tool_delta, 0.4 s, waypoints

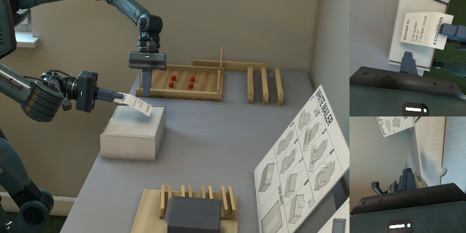R -151 635 1592, 98 14 -12, -14 99 1, 0. L -75 644 1663, -4 91 -41, -100 0 10, 0. Base. Camera 1575, 1 40 92, 100 -2 0

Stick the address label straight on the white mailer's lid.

R498501500500499500500 L501500500500500500500 B500500500
